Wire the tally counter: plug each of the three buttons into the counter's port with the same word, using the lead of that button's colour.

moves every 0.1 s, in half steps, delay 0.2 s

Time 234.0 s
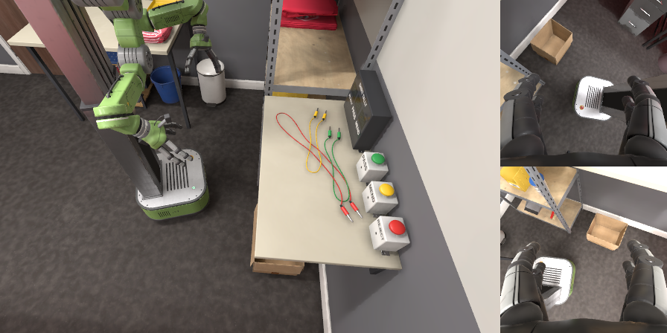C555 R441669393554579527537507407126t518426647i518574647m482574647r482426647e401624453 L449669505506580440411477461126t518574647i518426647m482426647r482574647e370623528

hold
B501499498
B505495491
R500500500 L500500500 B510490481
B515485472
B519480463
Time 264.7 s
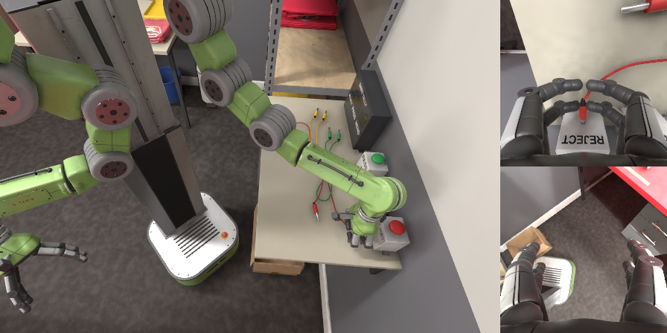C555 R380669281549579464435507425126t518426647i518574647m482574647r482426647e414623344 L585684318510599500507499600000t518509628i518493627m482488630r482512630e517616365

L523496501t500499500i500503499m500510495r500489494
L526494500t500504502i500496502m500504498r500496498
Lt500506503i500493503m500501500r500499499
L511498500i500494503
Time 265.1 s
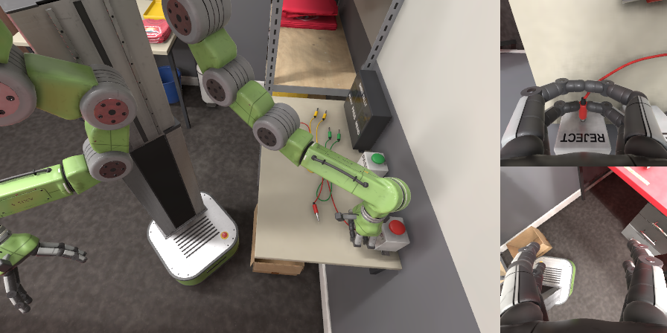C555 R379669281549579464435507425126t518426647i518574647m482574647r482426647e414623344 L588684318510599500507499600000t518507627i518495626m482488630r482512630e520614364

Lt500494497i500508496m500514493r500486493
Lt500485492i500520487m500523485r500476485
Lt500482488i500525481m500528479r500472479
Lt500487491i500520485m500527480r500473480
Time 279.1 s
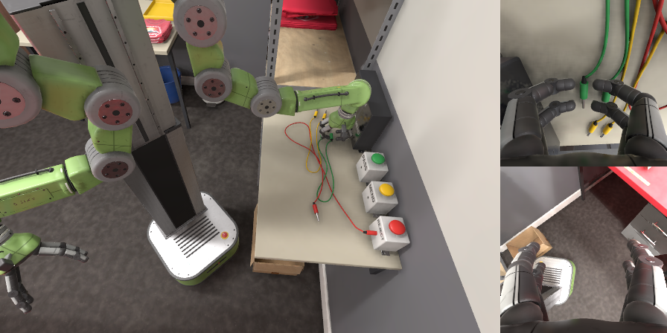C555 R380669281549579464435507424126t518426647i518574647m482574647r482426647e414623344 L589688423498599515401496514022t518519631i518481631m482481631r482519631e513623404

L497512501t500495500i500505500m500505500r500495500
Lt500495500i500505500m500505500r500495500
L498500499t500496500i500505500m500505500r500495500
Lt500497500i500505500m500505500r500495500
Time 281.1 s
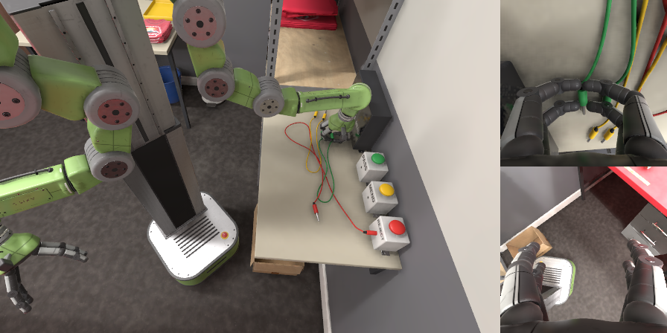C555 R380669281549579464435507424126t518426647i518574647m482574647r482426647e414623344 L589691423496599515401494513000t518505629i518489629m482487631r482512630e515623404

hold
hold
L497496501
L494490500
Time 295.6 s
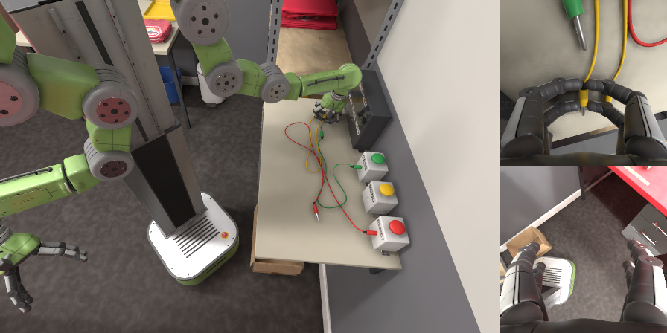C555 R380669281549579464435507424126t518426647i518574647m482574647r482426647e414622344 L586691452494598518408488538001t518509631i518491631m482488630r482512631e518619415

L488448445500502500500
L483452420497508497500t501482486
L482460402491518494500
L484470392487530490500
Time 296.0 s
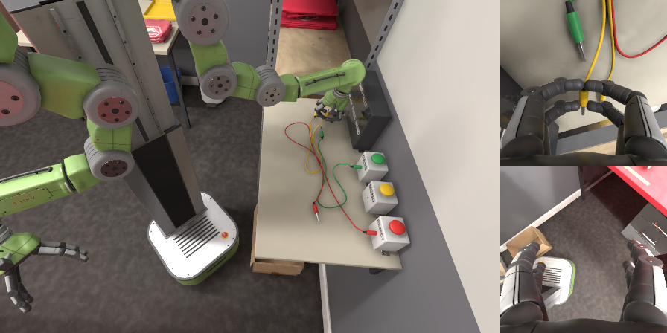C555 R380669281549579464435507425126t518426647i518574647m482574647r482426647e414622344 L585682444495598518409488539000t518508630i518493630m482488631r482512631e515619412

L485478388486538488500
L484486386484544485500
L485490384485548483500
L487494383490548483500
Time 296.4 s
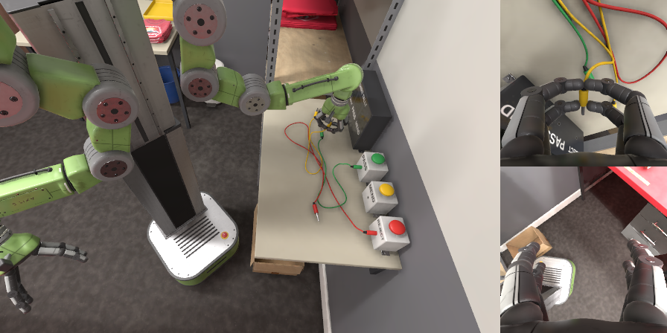C555 R380669281549579464435507425126t518426647i518574647m482574647r482426647e414622344 L582676422506599510419499559000t519507630i518492630m482488631r482512631e504621404

L488496381493548484500
L488500381495548485500
L488502381497548486500
L488506381499548487500
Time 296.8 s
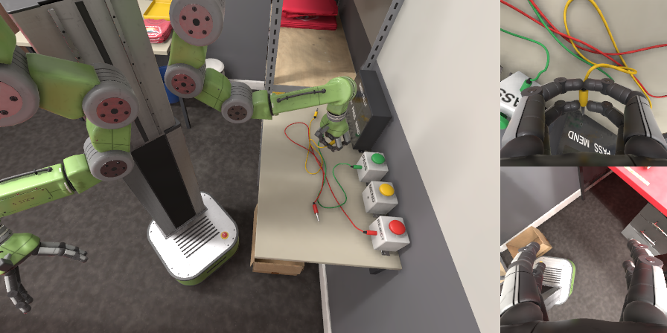C555 R380669281549579464435507425126t518426647i518574647m482574647r482426647e414622344 L580675400518598501440510580000t519507630i518492630m482488631r482512631e493625399

L492508382503548488500
L494512383505548489500
L498516383506546490500
L504520396507540492500
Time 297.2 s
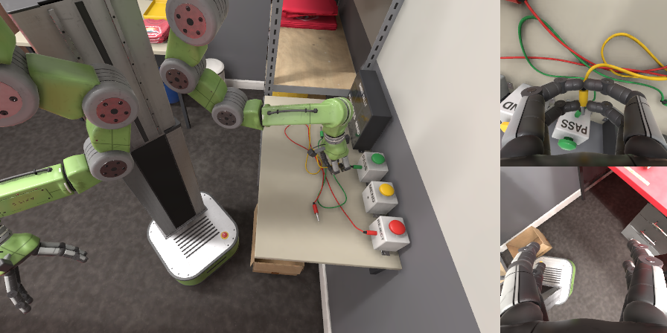C555 R380669281549579464435507425126t518426647i518574647m482574647r482426647e414622344 L578676372527596493476513596000t519507630i518492630m482488631r482512631e487627396

L509522413507534494500
L513522441503524497500
L515520469501514498500
L513514488
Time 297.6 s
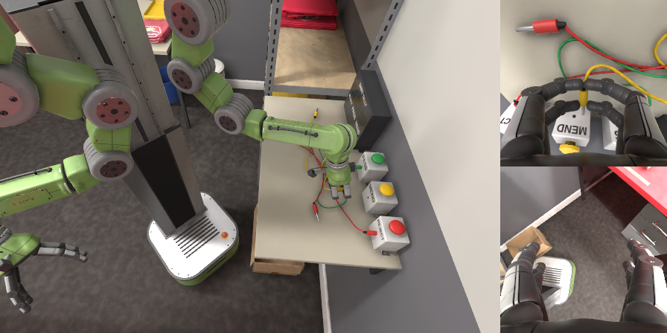C555 R380669281549579464435507424126t518426647i518574647m482574647r482426647e414622344 L579681352529595491504508600000t519507630i518492630m482488631r482512631e491629391

L510506497500502500500
hold
hold
L499498502
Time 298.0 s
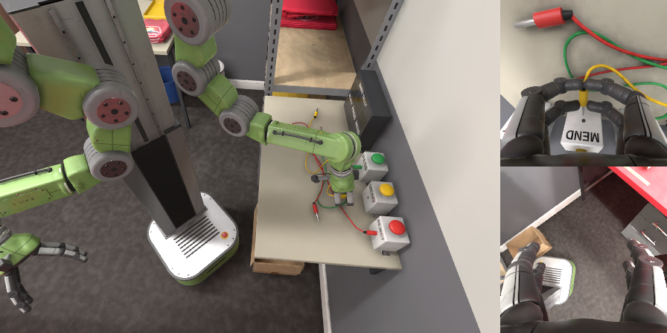C555 R380669281549579464435507424126t518426647i518574647m482574647r482426647e414622344 L582684349529595491508507599000t519507630i518492630m482488631r482512631e494629388

hold
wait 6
L512498503506500507500
L527498502511502515500
L537496500511502515500
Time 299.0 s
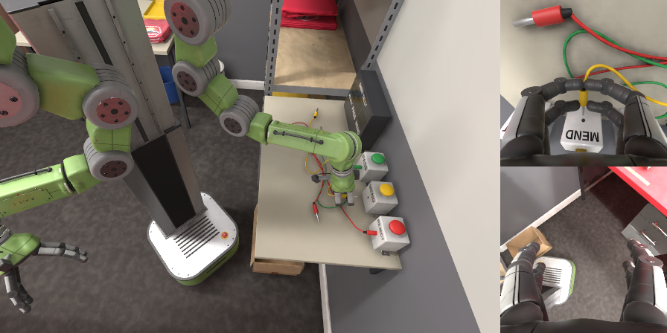C555 R380669281549579464435507424126t518426647i518574647m482574647r482426647e414622344 L582684349529595491508507599000t519507630i518492630m482488631r482512631e494628388

L535496499510502513500
L530496501505500509500
L523494501
L522496500500500500500
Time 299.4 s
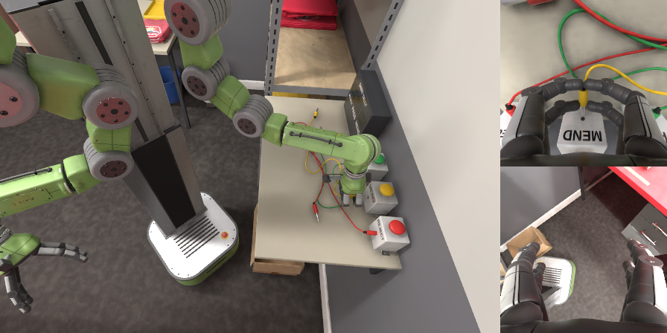C555 R380669281549579464435507424126t518426647i518574647m482574647r482426647e414622344 L587684349520598497508502600000t519507630i518492630m482488631r482512631e506624383

L522496498
L524496499
L524496499
L522496500
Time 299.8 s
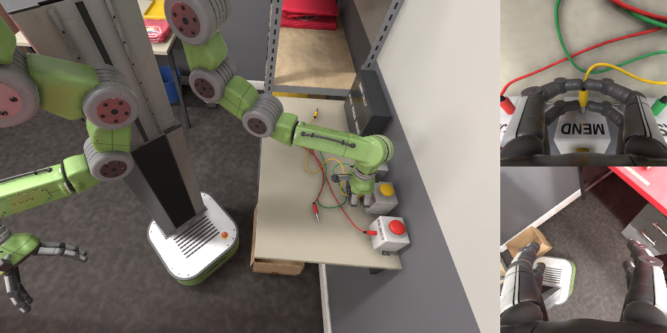C555 R379669281549579464435507424126t518426647i518574647m482574647r482426647e414622344 L593683349518598498509500600000t519507630i518492630m482488631r482512631e512621381

hold
hold
hold
L508498501t499484487i500527478r500471478
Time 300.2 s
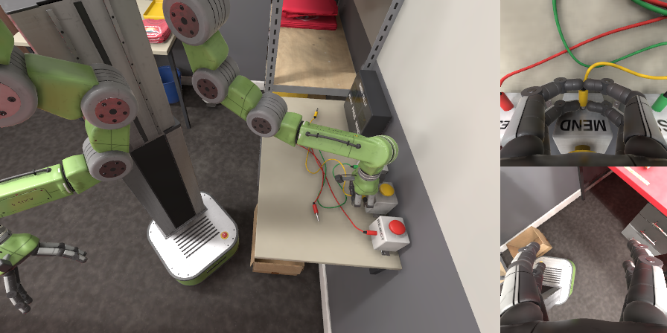C555 R379669281549579464435507425126t518426647i518574647m482574647r482426647e414622344 L596683349517598499509500600000t519507629i518492630m482488631r482512631e515620380

L506498502t499489491i500521484m500523483r500478484
L504498502t500500498i500505495m500509494r500492495
L499498502500500500500t500508501i500493500m500498499r500503500
L493500501499500502500t500509501i500491500m500496499r500504500
L484500502500500504500t500509501i500490501m500495499r500505500
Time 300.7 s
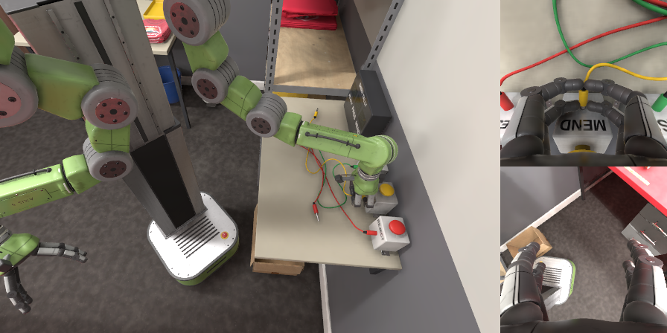C555 R379669281549579464435507425126t518426647i518574647m482574647r482426647e414622344 L596683349518598499509500600001t519509629i518492630m482488631r482512631e514620381

L472502504500498506500t500504501i500495501m500496500r500503500
L464500503500498506500t500501500m500499500r500501500
L464500503500500504500t500499500i500501500
L469500502500500504500t500495500i500503500m500502500r500497500
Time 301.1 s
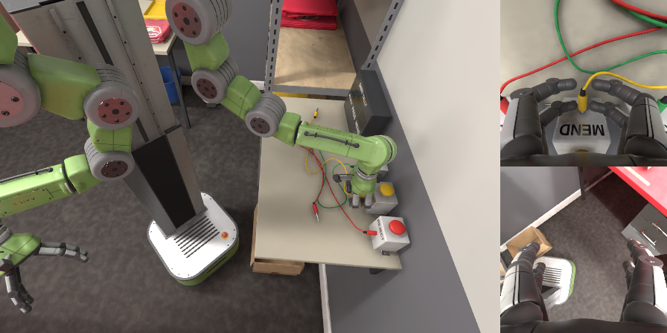C555 R380669281549579464435507424126t518426647i518574647m482574647r482426647e414622344 L592684349514599499508500600019t519518631i518483630m482484630r482516631e513620381

L478500502500500504500t500494500i500505500m500504500r500495500
L487502501i500505500m500504500
L493500501t500497500i500505500m500504500r500495500
Lt500500499i500503499m500502499r500497499e503506499
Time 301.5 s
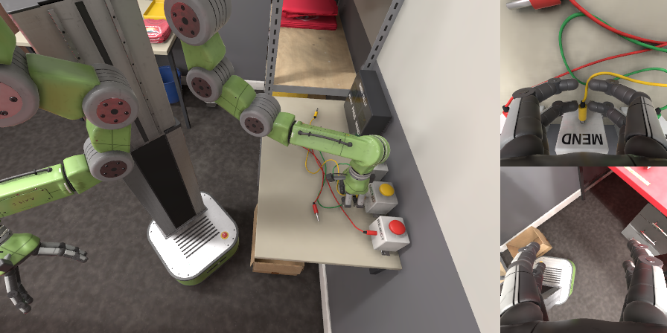C555 R380669281549579464435507425126t518426647i518574647m482574647r482426647e414622344 L587684350512599499508500600010t518512630i518486631m482486630r482513631e510621382

L504498502t500494496i500511494m500510494r500489494
L513498501t500501499i500502499m500501499r500498499
L518498499t500497498i500506497m500506497r500494497
L522496498t500497499i500504498m500508497r500493497
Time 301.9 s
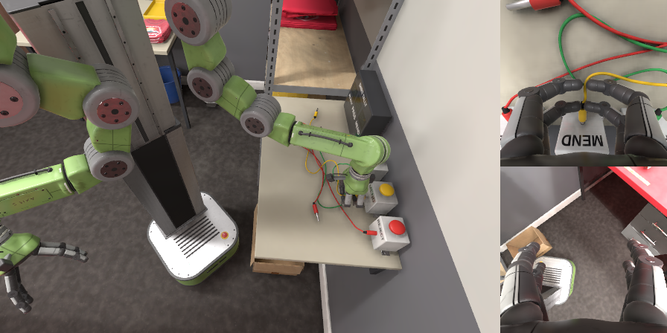C555 R380669281549579464435507424126t518426647i518574647m482574647r482426647e414622344 L587684350511599499508500600000t518509629i518493628m482489629r482509629e510622382

L529494499i500505498r500492497
L531496498t500496498i500506497m500509496r500491495
L527498498t500495498i500507497m500511495r500490495
Lt500494497i500508496m500512494r500489494
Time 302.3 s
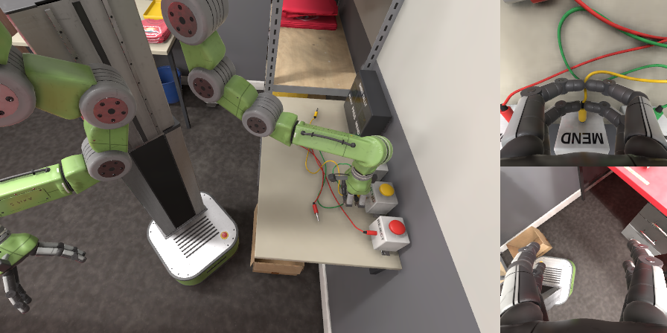C555 R379669281550579464435507424126t518426647i518574647m482574647r482426647e414622344 L589684349511599499508500600000t518509629i518494628m482489630r482509630e512621381

Li500509495m500513494r500488494
Lt500493496i500510494m500514493r500487493
L512496498t500492495i500511493m500515492r500486492
L504498500i500512493r500485491
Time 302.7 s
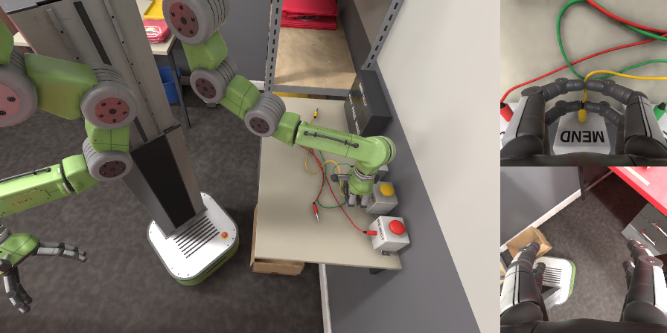C555 R379669281550579464435507425126t518426647i518574647m482574647r482426647e414622344 L590684349511599499508500600000t518509630i518494629m482490630r482508630e514620381

L496498500t500491494i500513492m500516490r500484490
L494498500t500490494m500517490r500483490
Li500514491m500518489r500482489
Lt500489493i500515490m500519488r500482488
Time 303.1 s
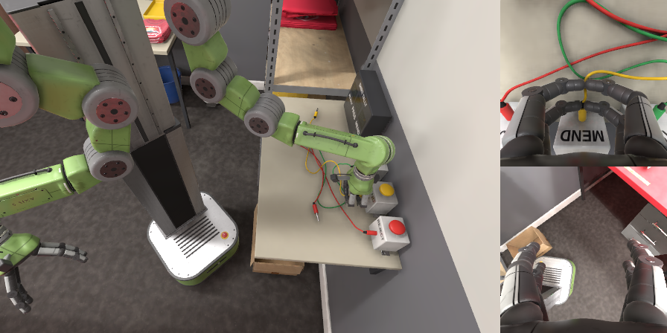C555 R380669281549579464435507424126t518426647i518574647m482574647r482426647e414622344 L590684349512599499508500600000t518509630i518494629m482490631r482508630e513620381

Lm500518489r500482489
Lt500490494i500514492m500517490r500484490
L495498502t500488492i500516489m500519487r500481487
Li500517488m500520486r500480486
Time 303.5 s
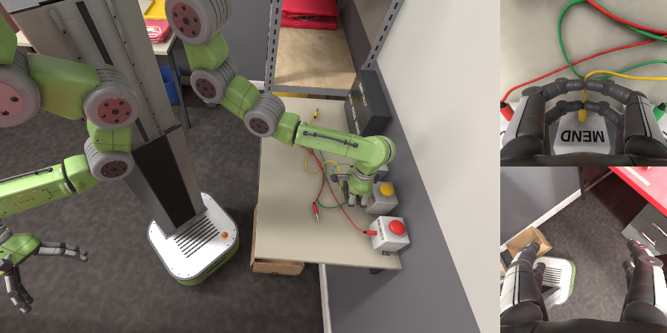C555 R380669281549579464435507424126t518426647i518574647m482574647r482426647e414622344 L590684349511599499508500600000t518508630i518494630m482491631r482508631e512621381

Lt500493494i500511492m500514490r500487490
L493494501500500500500t500503498i500498498m500501497r500500497
L490486503t500510500i500488500m500492499r500510499
L485478505t500511501i500486501m500490500r500512500
L480464511t500511501m500490500r500512501
L476456523t500505501m500495501r500506501
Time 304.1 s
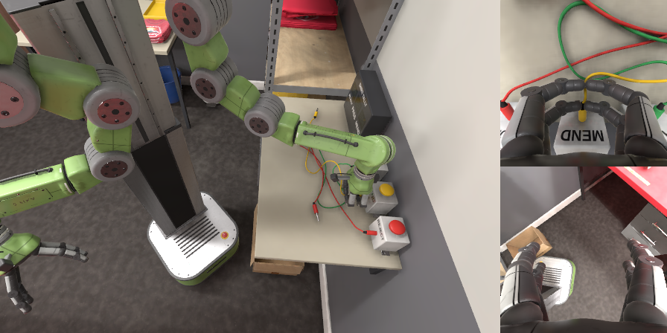C555 R380669281549579464435507424126t518426647i518574647m482574647r482426647e414622344 L590683349511599499508500600002t518511629i518493628m482489630r482509629e512620381

L475452540t500501500r500501500
L476454553500498500500
L479460567502488501500t500498500i500500501
L482466575503476499500
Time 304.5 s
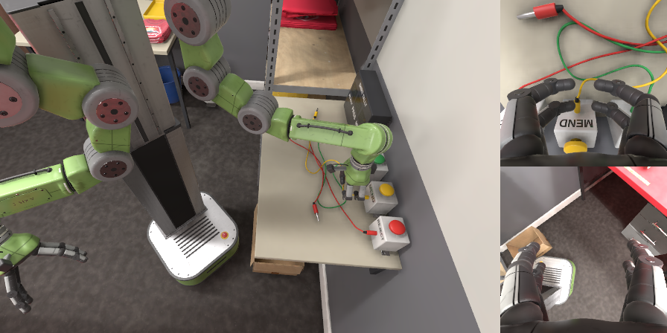C555 R379669281549579464435507425126t518426647i518574647m482574647r482426647e414622344 L585675354512599499508500600024t518521631i518481630m482480630r482520630e507620384

L484474582504462495500i500501500
L485482585505452493500
L486488587503446493500
L488490588502442490500
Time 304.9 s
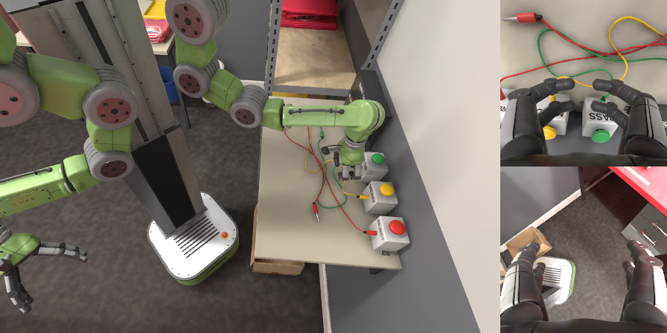C555 R380669281549579464435507425126t518426647i518574647m482574647r482426647e414622344 L582668369513599502492499600022t518519631i518481631m482480631r482519630e501620390

L488494588500440489500
L488498588498440488500
L488504588498440488500
L491508587496440488500
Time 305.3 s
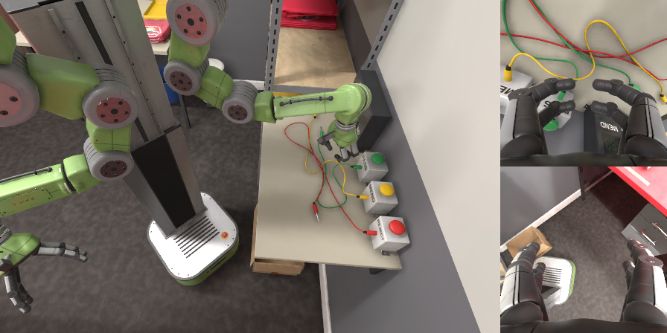C555 R380669281549579464435507424126t518426647i518574647m482574647r482426647e414622344 L580666385517598508458500591022t518519631i518481630m482480631r482519630e494621395

L489512584494440489500
L490516582494440489500
L491522581494440489500
L491528574492442488500
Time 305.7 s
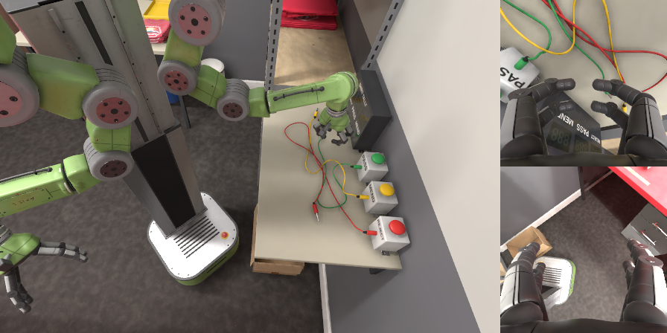C555 R380669281549579464435507424126t518426647i518574647m482574647r482426647e414622344 L578667403521597513424507564022t518519631i518481630m482480631r482519630e490622398

L493534564492450488500
L494536552493458491500
L497530533496470494500
L500522517497482497500
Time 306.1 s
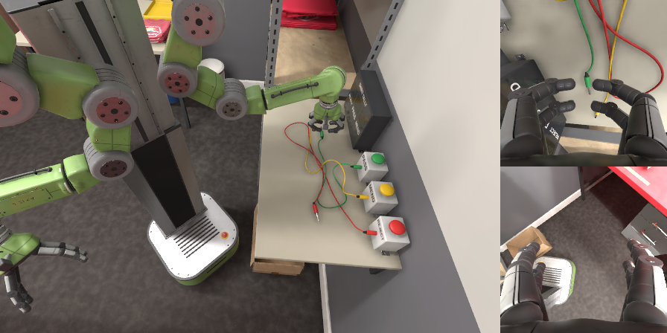C555 R380669281549579464435507424126t518426647i518574647m482574647r482426647e414622344 L577673421522596516404518523022t518519631i518481630m482480631r482519630e487623401

L501514509499492497500
L500510506
hold
hold
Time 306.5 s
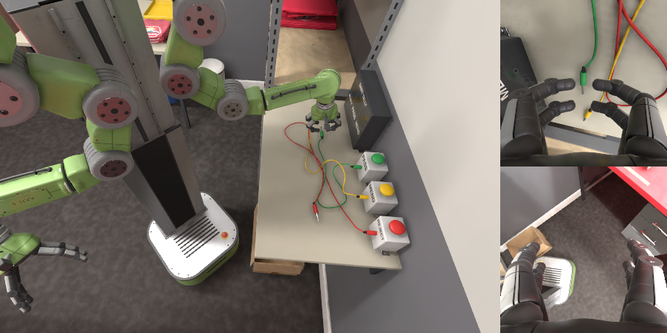C555 R380669281549579464435507424126t518426647i518574647m482574647r482426647e414622344 L577679426522596517403521507022t518519631i518481630m482480631r482519630e488625401

hold
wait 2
L501498498
hold
hold
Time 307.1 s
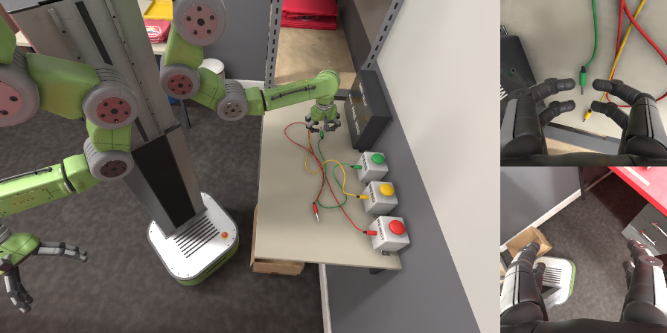C555 R380669281549579464435507424126t518426647i518574647m482574647r482426647e414622344 L577679426522596517403521507022t518519631i518481630m482480631r482519630e487625401

hold
L506520500498500516500
L515540500496500531500
L518544499495502533500
L513542499495502524500
